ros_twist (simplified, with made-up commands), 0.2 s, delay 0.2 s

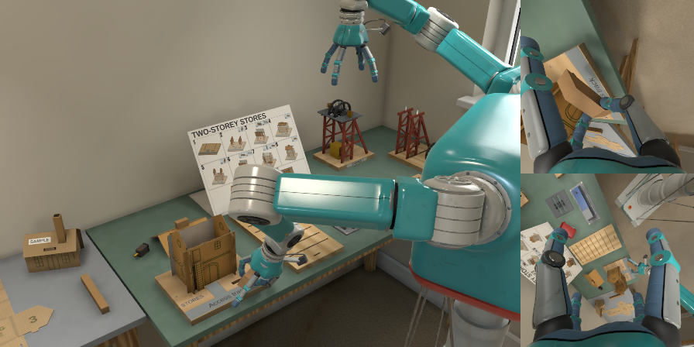R 446 -150 538, 0 0 -100, 0 100 0, 126, tips 0 -73 123, 72 0 123, 0 72 123, -72 0 123. L 492 204 76, 40 1 -92, -91 -6 -40, 24, tips 0 -4 118, 97 0 108, 0 -42 124, -97 0 108. Base. Camera -132 996 931, 53 -70 -47, -80 -59 -2

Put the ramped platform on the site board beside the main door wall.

right_twist: {linear: {x: -0.001, y: -0.002, z: 0.001}, angular: {x: 0.00, y: 0.00, z: 0.00}}
right_gripper: {position: 0.126}
right_thumb: {thumb_x: 0.000, thumb_y: 0.000, thumb_z: 0.000}
right_index: {index_x: 0.000, index_y: 0.000, index_z: 0.000}
right_middle: {middle_x: 0.000, middle_y: 0.000, middle_z: 0.000}
right_ring: {ring_x: 0.000, ring_y: 0.000, ring_z: 0.000}
left_twist: {linear: {x: 0.088, y: -0.017, z: -0.049}, angular: {x: -0.02, y: -0.01, z: -0.38}}
left_gripper: {position: 0.008}
left_thumb: {thumb_x: 0.000, thumb_y: 0.000, thumb_z: 0.000}
left_index: {index_x: 0.000, index_y: 0.000, index_z: 0.000}
left_middle: {middle_x: 0.000, middle_y: 0.000, middle_z: 0.000}
left_ring: {ring_x: 0.000, ring_y: 0.000, ring_z: 0.000}
cmd_vel: {linear: {x: 0.000, y: 0.000}, angular: {z: 0.00}}
